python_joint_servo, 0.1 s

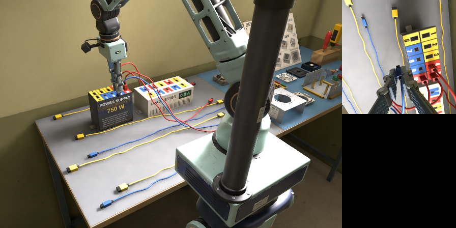R joints -33 30 -20 99 5 53 103, 511 131 199, 2 -9 -100, 100 0 2, 11. Torso joints 440. Base. Camera -370 523 717, 67 -49 -55, -56 -82 4
arm.servo_j([-0.582, 0.523, -0.345, 1.728, 0.095, 0.927, 1.790])
arm.gripper.move(0.011)
torso.move(0.440)
base.move(0.000, 0.000, 0.000)

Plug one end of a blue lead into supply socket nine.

arm.servo_j([-0.660, 0.617, -0.403, 1.593, -0.013, 1.028, 1.897])
arm.gripper.move(0.000)
